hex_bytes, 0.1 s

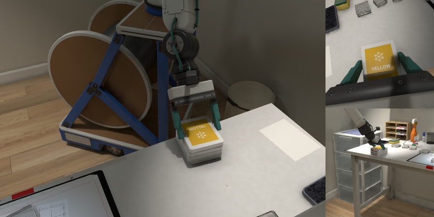R 93 548 566, 21 74 -64, -95 0 -31, 93. Camera 607, 0 64 77, 100 0 0

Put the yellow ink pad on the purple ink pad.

800800800800800800011
